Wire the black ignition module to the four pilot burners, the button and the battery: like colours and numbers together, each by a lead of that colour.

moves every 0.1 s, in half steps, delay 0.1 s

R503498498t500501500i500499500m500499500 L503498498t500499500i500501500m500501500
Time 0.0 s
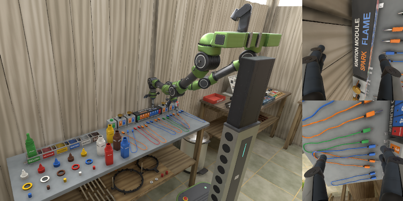C522 R562694677500600500446500584126t500425646i512574647m488574647e624613649 L504684688474588540547548426126t500575645i512426647m488426647e557621606

R505502504505504506500t500509500i500491500m500491500 L497488490505500504500t500491500i500509500m500509500
R509506513511508519500t500512500i500488500m500488500 L487476475511500509500t500488500i500512500m500512500
R521500519520514530500t500511500i500489500m500489500 L480460460518502514500t500489500i500511500m500511500
R534486520524516539500t500510499i500490499m500490499 L481450450520502517500t500489500i500511500m500511500
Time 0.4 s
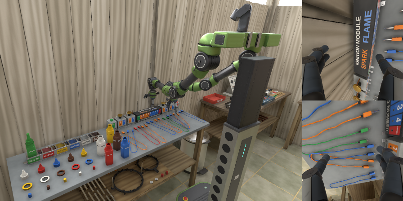C522 R562695679492599506450491586108t500437646i512562647m488562647e631621645 L502681686471584545545554429109t500564646i512438647m488438647e559626600

R543474515526518543500t500511500i500489500m500489500 L484444445521502519500t500489500i500511500m500511500
R554458510527520544500t500511500i500489500m500489500 L484436437520506520500t500489500i500511500m500511500
R567436503529520546500t500512500i500488500m500488500 L482424431519512526500t500489500i500511500m500511500
R574416506531516546500t500511500i500489500m500489500 L474414425512526531500t500489500i500511500m500511500
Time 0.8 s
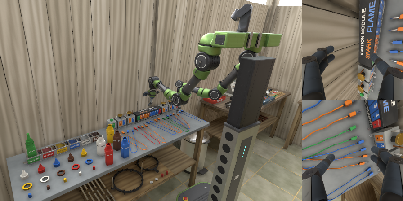C522 R572686682465590526468462587078t500452646i512547647m488547647e653637634 L498668674462572558532569435079t500549646i512452647m488452647e564634588

R573404518535504541500t500511500i500489500m500489500 L468410422501544539500t500489500i500511500m500511500
R565404542538492532500t500511500i500488500m500488500 L461408420489556543500t500489500i500511500m500511500
R554410567543478521500t500512500i500488500m500488500 L461414412479562545500t500489500i500512500m500512500
R550418585545470511500t500512500i500488500m500488500 L465420404470562544500t500488500i500512500m500512500
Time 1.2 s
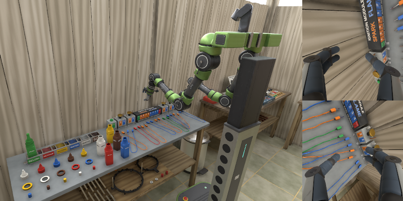C522 R583669690447573542473438574051t500465646i512533647m488533647e669643625 L491652659466567566491567427053t500536646i512466647m488466647e566638579

R549424593547466503500t500512500i500488500m500488500 L470428398466558542500t500488500i500512500m500512500
R555428591546464496500t500513500i500487500m500487500 L478434392461552538500t500487500i500513500m500513500
R562430588547462490500t500510497i500493498m500493498 L486442386459548535500t500495499i500504499m500504499
R573434583548460485500t500503500i500497500m500497500 L491446383455542530500t500483494i500514496m500514496
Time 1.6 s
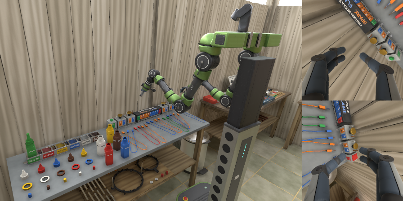C522 R590658705439563548460423550026t500478645i512521647m488521647e671643628 L487642643470573561458547423029t500524646i512477647m488477647e567640574

R581436580546462479500t500507498i500494499m500494499 L494450380453538527500t500496499i500503499m500503499
R589440574544462473500t500518493i500485495m500485495 L499454380452532523500t500485495i500512497m500512497
R597444568542464469500t500502500i500498500m500498500 L501458380453530520500t500504503i500498502m500498502
R604450560538464464500t500494503i500503502m500503502 L503462386456524517500t500496499i500504499m500504499
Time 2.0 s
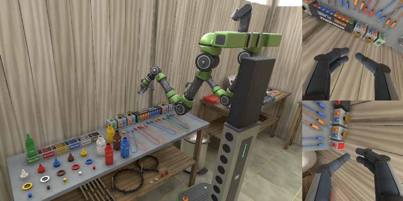C522 R605647719436559549440421516005t500490641i512512644m488512644e672643631 L486634621469584546436517425009t500512642i512486645m488486645e567641570

R608454552533466461500t500490504i500507503m500507503 L507468401461520514500t500508503i500495502m500495502
R614458543528470457500 L508476422469514508500
R617462538524472455500 L507484448479508505500
R621466530521474455500 L504490472
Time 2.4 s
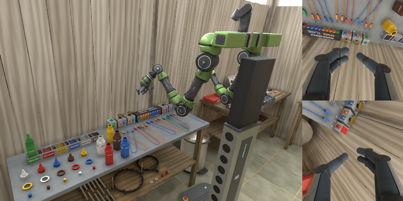C522 R625640727441565548422438489021t500480645i512519647m488519647e674642635 L487629606468589531428499430021t500519645i512482646m488482646e568641568

R622470525517476453500
R625472518515480452500 L502498496497500500500
R624474511509482451500
R625474505505484452500
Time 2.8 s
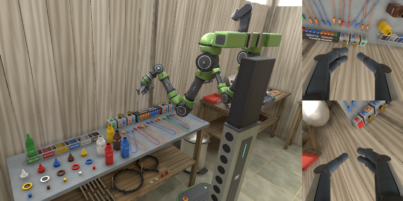C522 R647635731455576547411464473021t500480645i512519647m488519647e677642637 L487629605468590529428497431022t500520645i512481647m488481647e568641568

R625474498502486452500
R623476492500488453500
R619476487498490457500
R604480486496494464500
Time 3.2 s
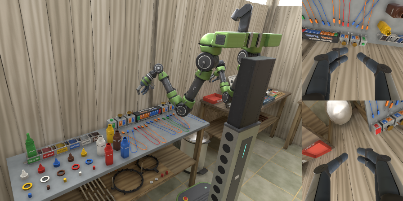C522 R669631731474586545407489465021t500480645i512519647m488519647e679642639 L487629605468590529428497431022t500520645i512481647m488481647e568641568

R578484488496496471500
R552490489496498481500
R531492492498498487500
R518496494
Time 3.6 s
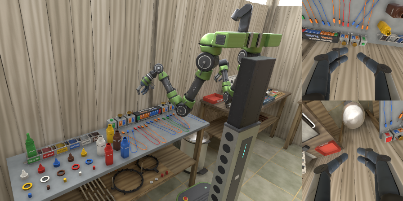C522 R680629729485590542407502464021t500480645i512519647m488519647e681642640 L487629605468590529428497431022t500520645i512481647m488481647e568641568

hold
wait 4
R502498496 L502498496
hold
hold
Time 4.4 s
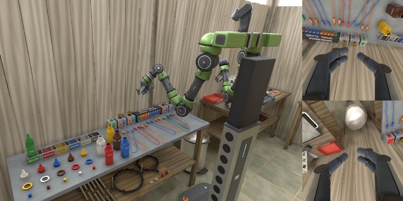C522 R681629729486590542407503463021t500480645i512519647m488519647e681642639 L487629605468590529428497431022t500520645i512481647m488481647e568641568

hold
hold
R500508497e500508503 L503508498e500510500
R500522497e500524503 L503522498e500524500
R500538497e500538503 L502538499e500540500
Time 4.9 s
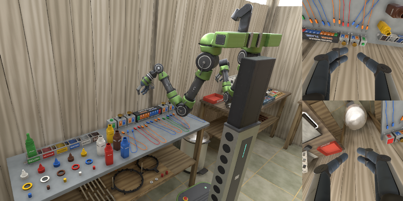C522 R681630728486590542407503463021t500480645i512519647m488519647e681643639 L487630605468590529428497431022t500520645i512481647m488481647e568643568

R502542499e500544503 L500542497e498544501
R502532499e498534504 L500532497e498536501
R502516499 L500516497
hold
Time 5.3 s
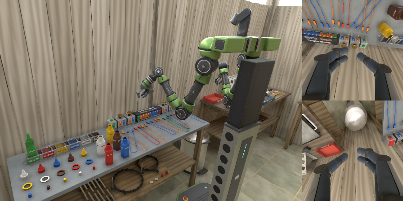C522 R681636729486590542407503463021t500480645i512519647m488519647e681649640 L487636605468590529428497431022t500520645i512481647m488481647e568649568

hold
hold
B501504501
B502512503
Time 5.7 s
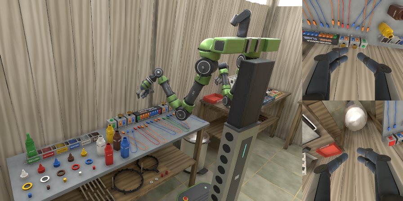C522 R681637728486590542407503463021t500480645i512519647m488519647e680649639 L487637605468590529428497431022t500520645i512481647m488481647e568649567

B504523505
B505534507
B506543509
B507550511
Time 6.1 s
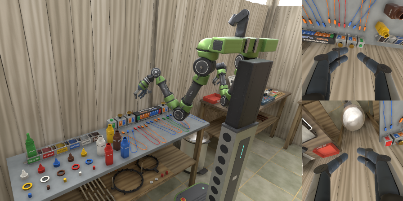C522 R669637725485590541408502462021t500480645i512519647m488519647e667649634 L478636598467590528429496429022t500520645i512481647m488481647e555649560

B509556513
B509561514
B509564514
B510564514
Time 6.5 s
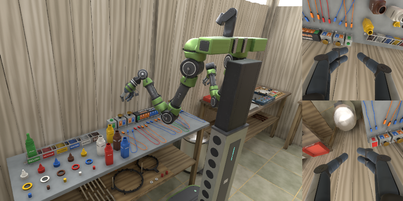C522 R639637715484590541409503458021t500480645i512519647m488519647e641649624 L453637581466590527432497427022t500520645i512481647m488481647e532649546

B510563515
B509560514
B508556513
L506496499501500502500 B507550511
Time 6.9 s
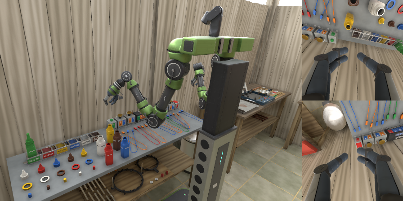C522 R608637703482590540411503455021t500480645i512519647m488519647e614649613 L427637561465590526435497424022t500520645i512481647m488481647e509649530

B506542510
L508496502 B505533507
B504524505
B503513503
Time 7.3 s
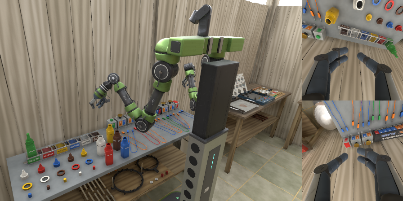C522 R588636694481590540412503452021t500480645i512519647m488519647e599649606 L411637547464590526437497422022t500520645i512481647m488481647e497649521

hold
hold
hold
hold
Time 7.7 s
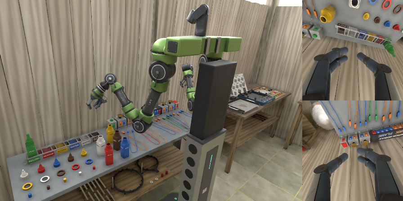C522 R587637695481590540412503452021t500480645i512519647m488519647e598649606 L411637547464590525437497422022t500520645i512481647m488481647e496649520

hold
hold
hold
hold
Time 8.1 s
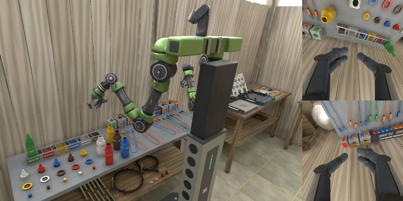C522 R587637694481590540412503452021t500480645i512519647m488519647e598649606 L411637547464590525437497422022t500520645i512481647m488481647e496649520

hold
hold
E493498
E472491
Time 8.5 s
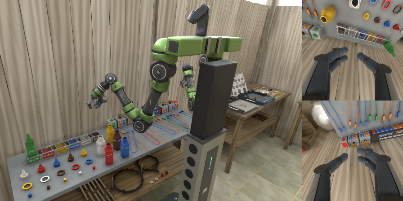C522 R587637694481590540412503452021t500480645i512519647m488519647e598649606 L411637547464590525437497422022t500520645i512481647m488481647e496649520

E444482
E424475
E424475
E446482
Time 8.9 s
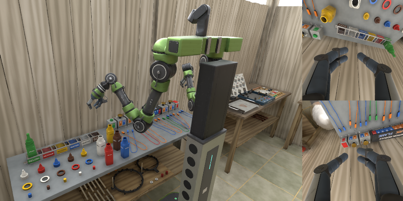C522 R587637694481590540412503452021t500480645i512519647m488519647e598649606 L411637547464590525437497422022t500520645i512481647m488481647e496649520

hold
hold
hold
hold
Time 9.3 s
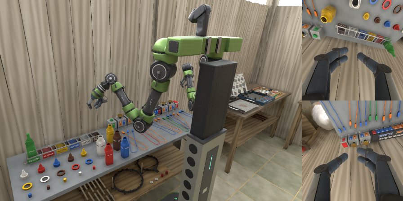C522 R587637694481590540412503452021t500480645i512519647m488519647e598649606 L411637547464590525437497422022t500520645i512481647m488481647e496649520

hold
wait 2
B500504500
B500512500
B500523500
